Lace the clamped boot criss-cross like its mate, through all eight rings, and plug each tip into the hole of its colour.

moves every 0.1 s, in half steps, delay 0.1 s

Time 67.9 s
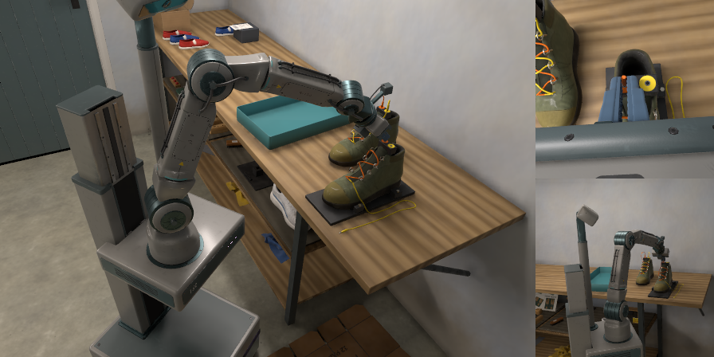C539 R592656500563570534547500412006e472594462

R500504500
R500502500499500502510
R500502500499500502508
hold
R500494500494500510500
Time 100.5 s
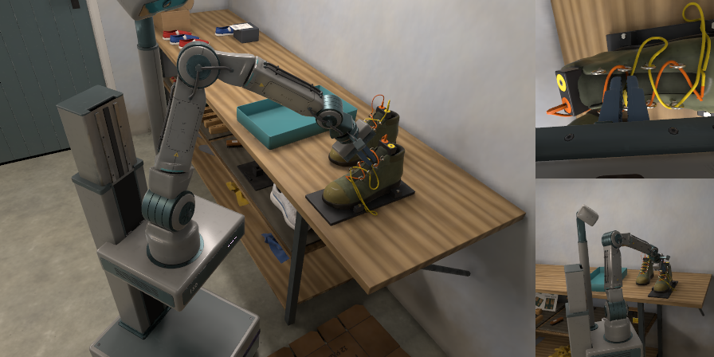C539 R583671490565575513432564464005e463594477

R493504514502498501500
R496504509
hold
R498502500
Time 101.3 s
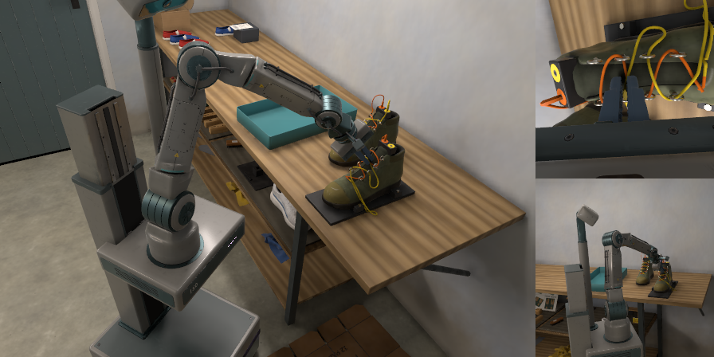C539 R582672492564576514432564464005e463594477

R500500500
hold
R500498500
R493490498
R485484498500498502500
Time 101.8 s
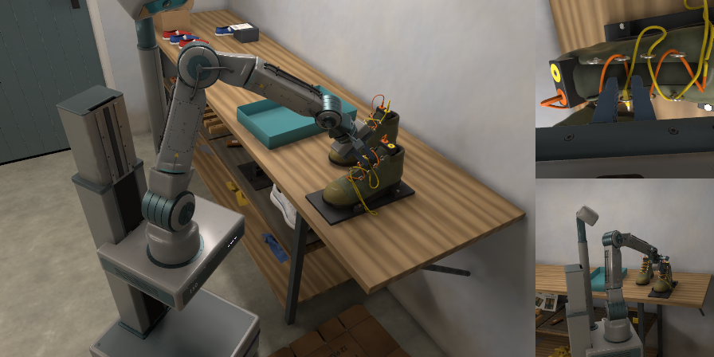C539 R582672492564576514432564464014e463594477

R478484510506492509500
R477488524510486516500
R483492529511486520500
R486498526511486518500
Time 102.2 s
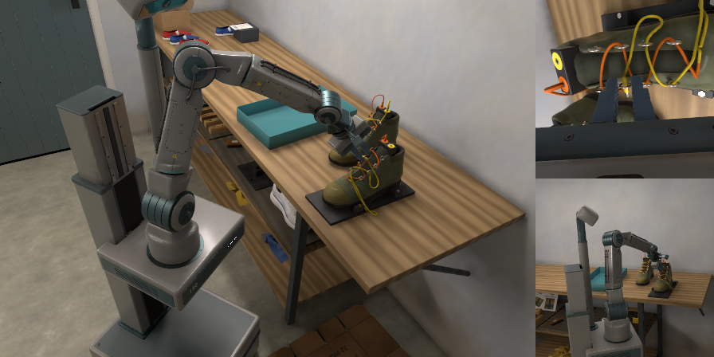C539 R578669494559578520430561463014e461593474

R492502517507492511500
hold
hold
hold
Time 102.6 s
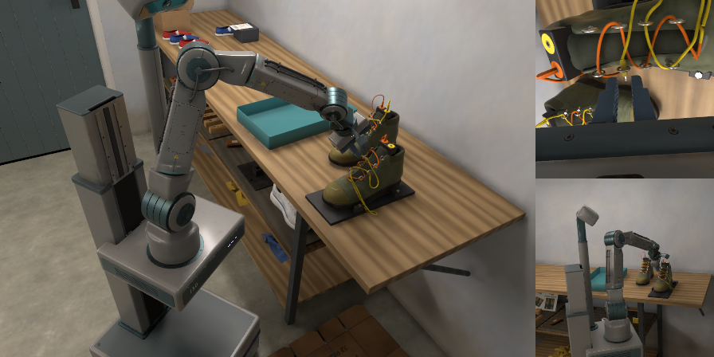C539 R577669498551582527428557461014e463593473

R502504501500500500503
R504508501
R509514502
R511516503
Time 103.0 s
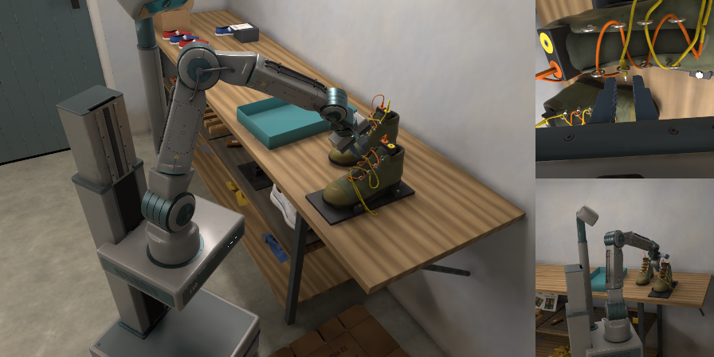C539 R577670498551582527428557461017e464594474

R509516504
R507512502
R502506501
R502500501500500500483
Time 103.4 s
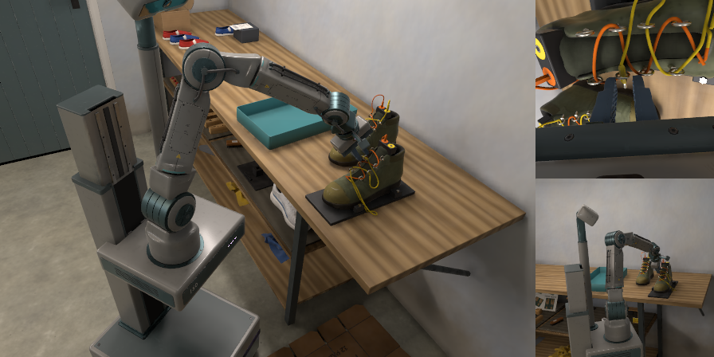C539 R579673499550582527428557461017e466595476

R500500500
hold
hold
R498500500
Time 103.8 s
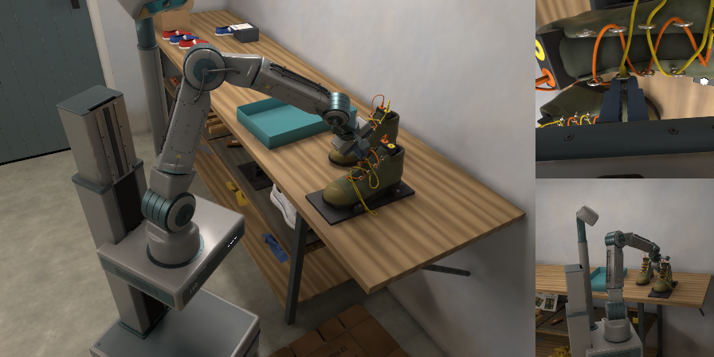C539 R579673499551582527428557461005e467595476

R496500507
R490500517499498502500
R475500533492494510500
R459502543482486519500
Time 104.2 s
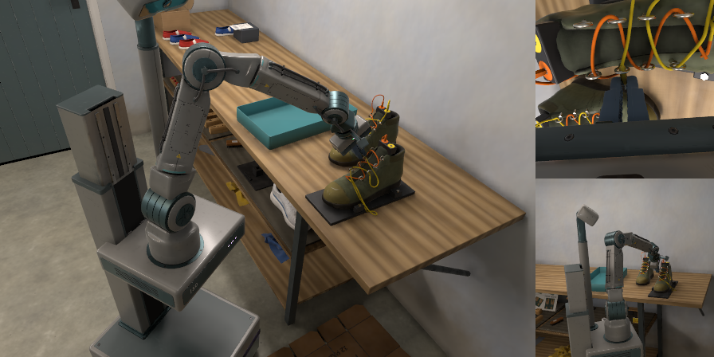C539 R578673501549583527427556460005e466595476

R437514545470470528500
R421530530463456534500e503514536
R409550508463440532500
R402566490468430529500
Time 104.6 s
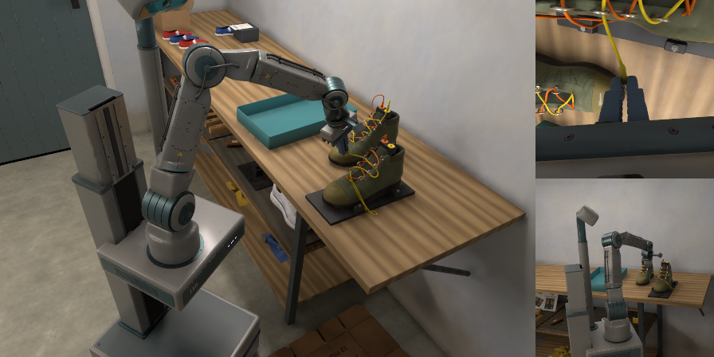C539 R564677509527595516431530434005e465597482

R399574476473428525500
R403576477475430523500
R416574484480444518500
R434570490486460512500
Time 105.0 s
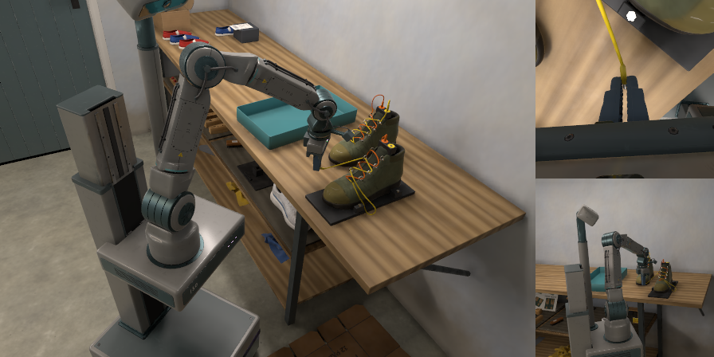C539 R544692505504600504470505405005e465596481

R456560497493480506500
R473550501497494503500
R488534503
R496518501500500500513
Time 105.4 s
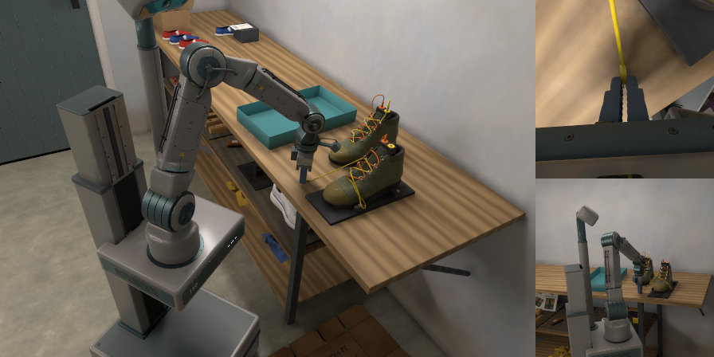C539 R536704504500600499482499402005e465597483

hold
hold
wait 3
R508502498
R517502496500498500500
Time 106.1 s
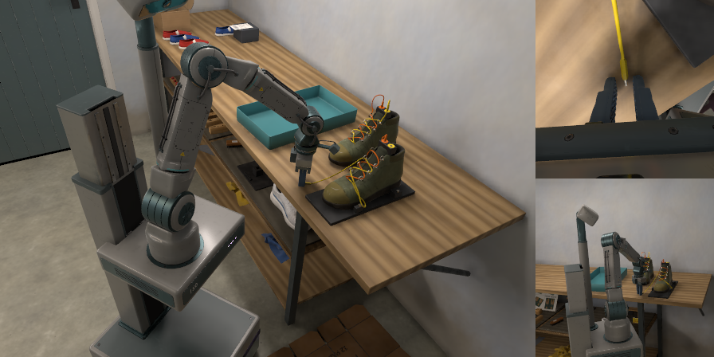C539 R536705504500600500483500402018e465597484

R533500494500494500500e518512516
R545498491502492500500
R537500493502494500500
R526504496500496500500
